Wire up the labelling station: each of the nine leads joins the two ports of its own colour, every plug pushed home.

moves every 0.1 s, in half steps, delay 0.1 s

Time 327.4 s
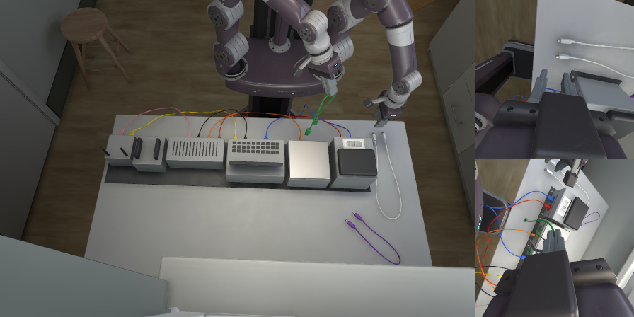C567 R576717396540587470554452431003e499653454 L630764396500600500499500400030e601658437

R500498500502504498500
hold
hold
R498498502
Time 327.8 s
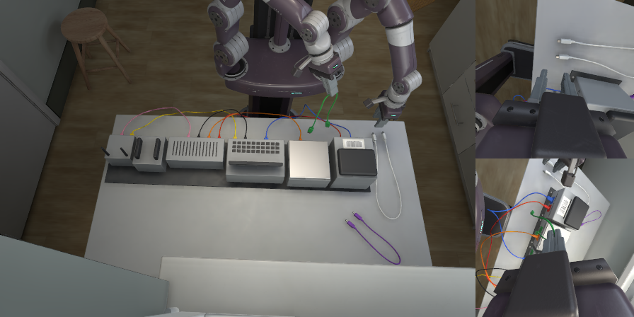C567 R577717395540587470551452429003e500653454 L630764396500600500499500400030e601658437

hold
hold
hold
hold
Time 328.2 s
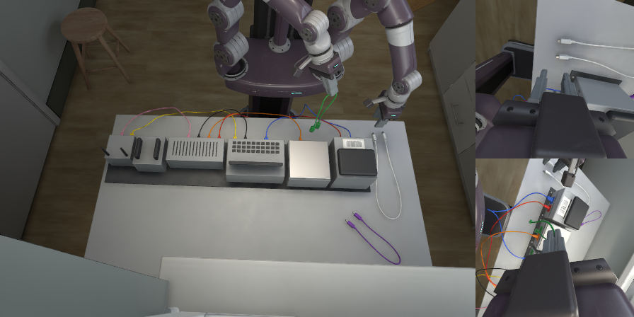C567 R577717396540587470551452429003e499653454 L630764396500600500499500400030e601658437

hold
hold
hold
hold
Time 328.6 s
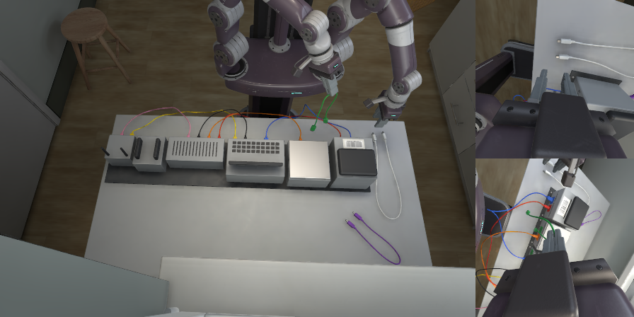C567 R577717396540587470551452429003e499653454 L630764396500600500499500400030e601658437

hold
hold
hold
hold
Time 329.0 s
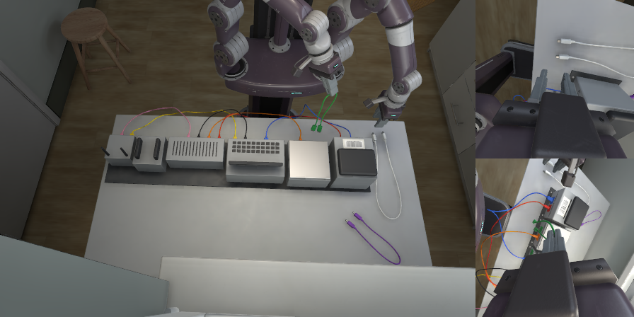C567 R577717396540587470551452429003e499653454 L630764396500600500499500400030e601658437

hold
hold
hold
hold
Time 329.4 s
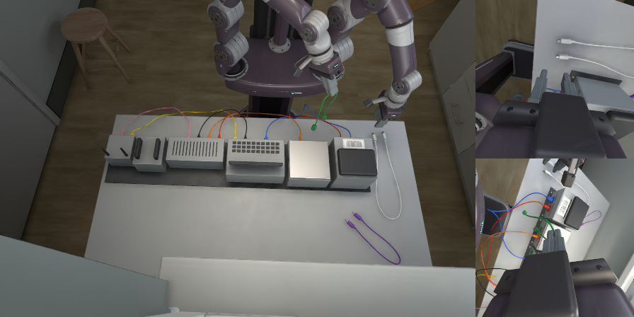C567 R577717396540587470551452429003e499653454 L630764396500600500499500400030e601658437

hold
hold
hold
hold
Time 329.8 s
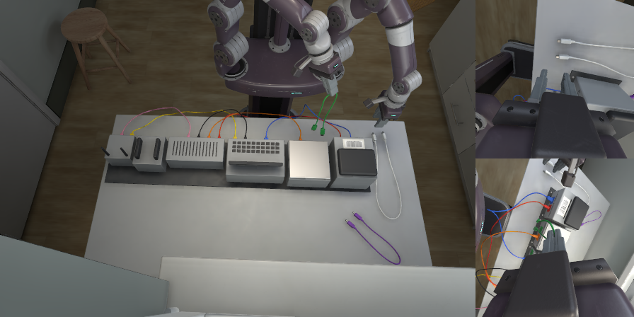C567 R577717396540587470551452429003e499653454 L630764396500600500499500400030e601658437

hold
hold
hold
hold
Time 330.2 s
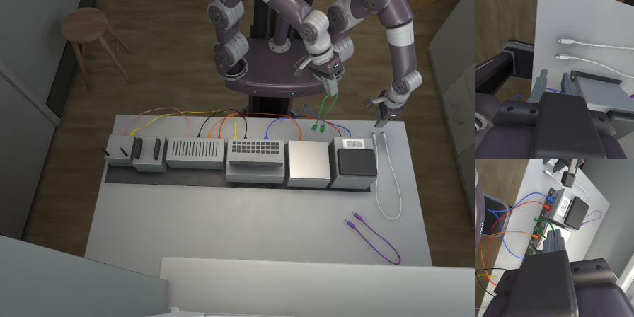C567 R577717396540587470551452429003e499653454 L630764396500600500499500400030e601658437

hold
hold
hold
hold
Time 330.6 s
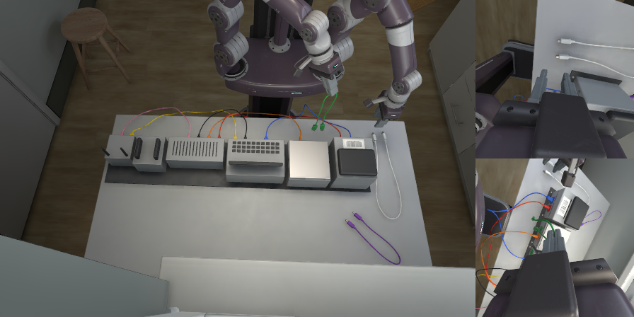C567 R577717396540587470551452429003e499653454 L630764396500600500499500400030e601658437

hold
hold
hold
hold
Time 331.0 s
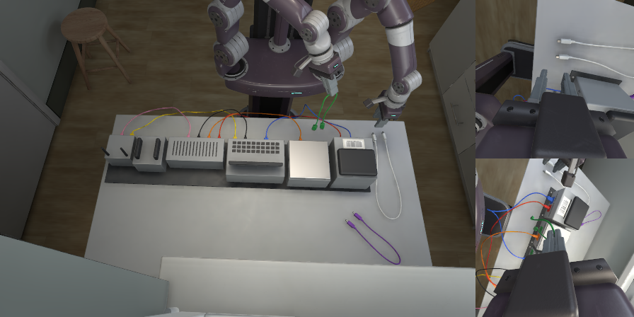C567 R577717396540587470551452429003e499653454 L630764396500600500499500400030e601658437

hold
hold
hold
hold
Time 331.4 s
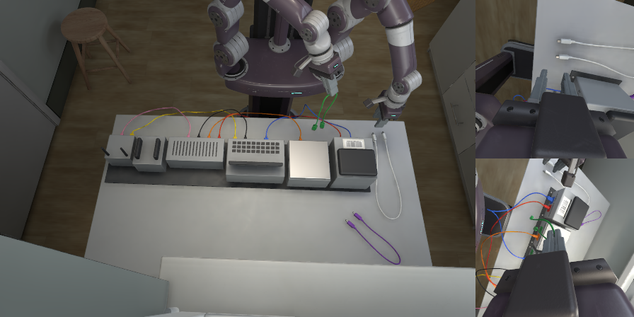C567 R577717396540587470551452429003e499653454 L630764396500600500499500400030e601658437

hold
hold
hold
R500500500494490504500
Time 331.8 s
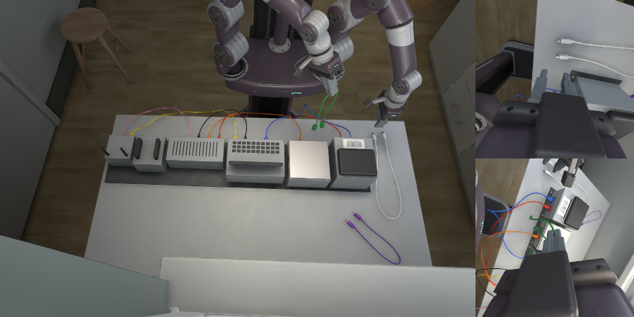C567 R577717396540587470551452429003e499653454 L630764396500600500499500400030e601658437

R502500500488476509500
R504502502486470509500
R508504502488472509500
R512506501488472509500
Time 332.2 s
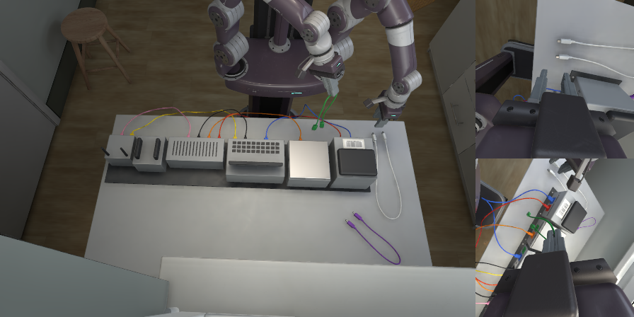C567 R578718395540587470567450445003e501653453 L630764396500600500499500400030e601658437

R514508501486470509500
R518512501486470509500
R520512501488472509500
R522512501488470509500
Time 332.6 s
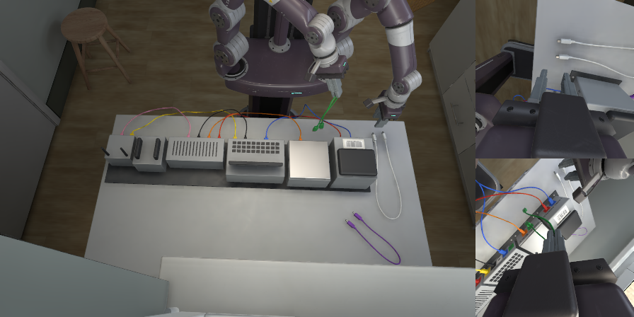C567 R582720396540587471580452465003e504654451 L630764396500600500499500400030e601658437

R522512501488470507500
R518512503486472507500
R514508503486472507500
R512506501486470509500
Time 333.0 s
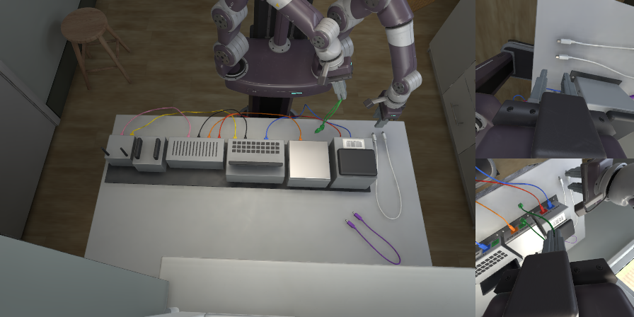C567 R587723396541587472588454489003e507655449 L630764396500600500499500400030e601658437

R508504500486470509500
R506502500486470509500
R502500502488474509500
R498500502492484506500
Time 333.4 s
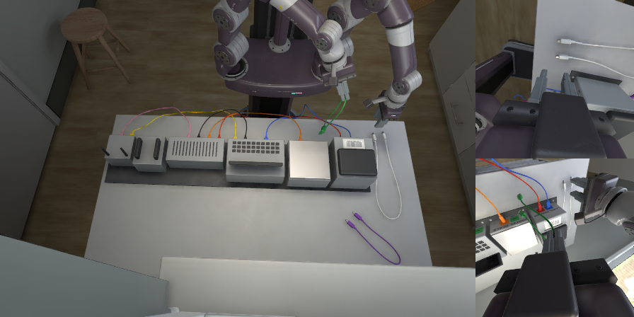C567 R588724396541587473591461513003e509655448 L630764396500600500499500400030e601658437

R498502502
R496504502502500502500
R496504502504502504500
R496506500
